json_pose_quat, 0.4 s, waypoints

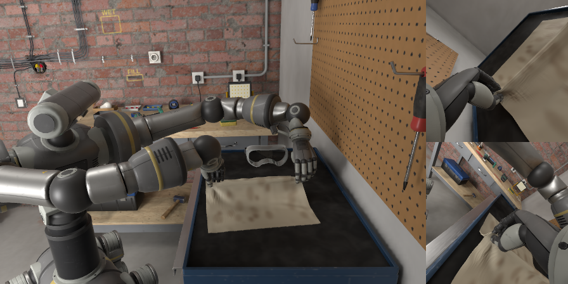R 514 303 60, -5 15 -99, -74 66 14, 0, tips 14 39 101, 17 49 105, 4 47 104, -11 43 102, -23 45 92. L 684 508 60, 5 -4 -100, -69 72 -7, 0, tips 14 -38 101, 18 -49 105, 3 -46 104, -11 -43 102, -23 -44 92. Camera 1143 -222 508, -71 61 -36, 67 74 -5
{"right": {"position": [0.514, 0.303, 0.060], "rotation": [0.007, -0.402, 0.912, 0.081], "gripper": 0.000, "thumb": [0.014, 0.039, 0.101], "index": [0.017, 0.049, 0.105], "middle": [0.004, 0.047, 0.104], "ring": [-0.011, 0.043, 0.102], "little": [-0.023, 0.045, 0.092]}, "left": {"position": [0.684, 0.508, 0.060], "rotation": [0.018, -0.375, 0.926, -0.028], "gripper": 0.000, "thumb": [0.014, -0.038, 0.101], "index": [0.018, -0.049, 0.105], "middle": [0.003, -0.046, 0.104], "ring": [-0.011, -0.043, 0.102], "little": [-0.023, -0.044, 0.092]}}

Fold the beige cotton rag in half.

{"right": {"position": [0.483, 0.328, 0.134], "rotation": [-0.009, -0.366, 0.919, 0.143], "thumb": [0.015, 0.051, 0.095], "index": [0.017, 0.037, 0.101], "middle": [0.004, 0.043, 0.102], "ring": [-0.010, 0.044, 0.102]}, "left": {"position": [0.663, 0.521, 0.134], "rotation": [0.033, -0.379, 0.923, -0.053], "thumb": [0.015, -0.051, 0.095], "index": [0.017, -0.037, 0.100], "middle": [0.004, -0.043, 0.103], "ring": [-0.011, -0.042, 0.102]}}
